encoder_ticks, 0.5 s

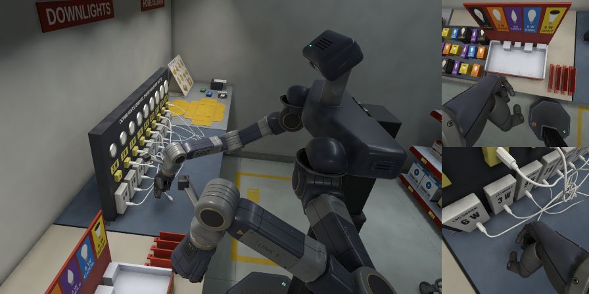R joints 14 53 -64 67 29 -84 115, 599 -57 66, 10 50 -86, 41 -81 -42, 11, tips 18 29 107, 17 65 108, 6 44 74, -10 40 66, -21 39 59. L joints 91 85 -66 102 95 -102 54, 355 384 301, -27 -51 -82, -69 -49 53, 11, tips 18 -29 106, 18 -66 107, 6 -44 74, -10 -40 66, -21 -39 60. Torso joints 645. Base. Camera 312 802 850, 4 -86 -50, -99 -9 8
2206,2652,1321,2808,2381,1092,3356,11,18,29,107,17,65,108,6,44,74,-10,40,66,-21,39,59,3088,3019,1301,3206,3128,886,2668,11,18,-29,106,18,-66,107,6,-44,74,-10,-40,66,-21,-39,60,645,0,0,2048

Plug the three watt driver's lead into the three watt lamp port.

2310,2631,1253,2918,2395,1119,3127,11,18,29,107,17,66,108,6,44,74,-10,40,66,-21,39,59,3088,3020,1301,3205,3128,886,2667,11,18,-29,106,17,-66,108,7,-44,74,-10,-41,66,-21,-39,60,645,0,0,2048
